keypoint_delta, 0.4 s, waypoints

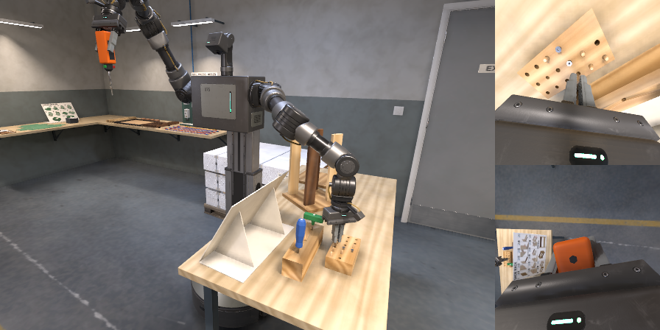R -515 -99 1060, -11 90 -42, -97 0 26, 42. L 331 554 870, 0 100 0, -98 0 -21, 6. Base. Camera 636, 0 30 95, 100 -1 0

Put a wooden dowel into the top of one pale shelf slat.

R500499501490500503510500498 L535390605506500501494500502 B500500500
